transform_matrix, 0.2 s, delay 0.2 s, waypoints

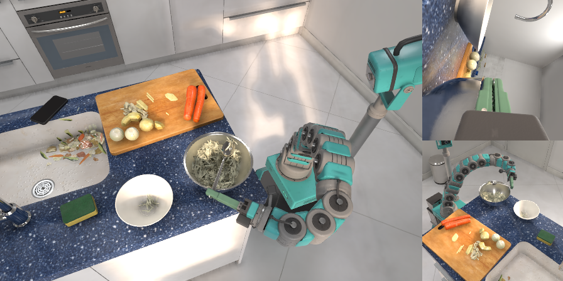R 585 233 970, 67 -75 0, 14 13 98, 1. Camera 711 583 1695, -21 -57 -79, -94 35 0
matrix: 0.732 0.137 0.667 0.585 0.655 0.125 -0.745 0.233 -0.186 0.983 0.002 0.970; gripper: 0.001

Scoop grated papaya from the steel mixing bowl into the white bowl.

matrix: 0.732 0.138 0.667 0.585 0.655 0.126 -0.745 0.233 -0.187 0.982 0.002 0.970; gripper: 0.000
